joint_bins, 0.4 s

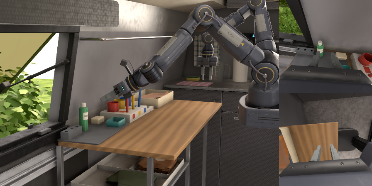R joints 28 16 26 113 -33 56 -74, 392 -283 982, 0 0 -100, -100 0 0, 30. L joints 1 49 -47 84 -60 -36 57, 667 467 971, 86 7 -50, 8 -100 -1, 37. Torso joints 539. Base. Camera 9 1850 1239, 34 -93 -16, -94 -35 0

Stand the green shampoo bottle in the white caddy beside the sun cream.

128 128 128 128 128 128 128 70 146 148 131 77 96 134 175 86 128 128 128 128
